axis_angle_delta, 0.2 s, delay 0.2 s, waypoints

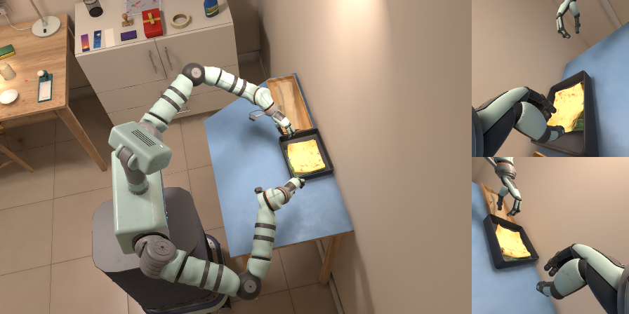R 592 -19 147, 29 18 -94, 80 49 35, 21, tips 13 23 104, 18 57 105, 3 56 105. L 625 264 98, 16 -18 -97, -65 72 -25, 25, tips 13 -21 104, 18 -58 105, 3 -58 105. Base. Camera 354 -736 1616, 2 53 -85, 98 -19 -9

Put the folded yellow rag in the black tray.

right position: 0.1 0.0 0.0; rotation: 0.62 -0.78 -0.07 0.1; gripper: 2.2; thumb: 0.0 -0.1 0.0; index: 0.0 0.1 0.0; middle: 0.0 0.1 0.0
left position: -1.1 -0.2 1.2; rotation: 0.19 0.18 0.96 3.8; gripper: 5.3; thumb: 0.0 1.7 0.0; index: 0.0 -1.6 0.0; middle: 0.0 -1.6 0.0
base: 0.0 0.0 0.0
